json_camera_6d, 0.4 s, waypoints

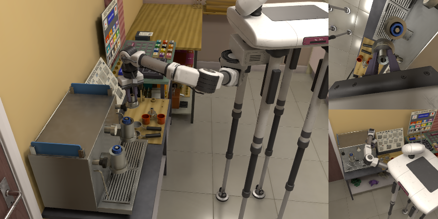R -153 -56 1540, 1 82 58, -85 31 -42, 23. Base. Camera 1211, 0 -82 -57
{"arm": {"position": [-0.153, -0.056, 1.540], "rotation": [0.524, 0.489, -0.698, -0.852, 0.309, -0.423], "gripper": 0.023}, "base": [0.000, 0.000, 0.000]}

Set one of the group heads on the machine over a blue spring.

{"arm": {"position": [-0.177, -0.017, 1.498], "rotation": [0.619, 0.450, -0.643, -0.785, 0.357, -0.506], "gripper": 0.000}, "base": [0.000, 0.000, 0.000]}
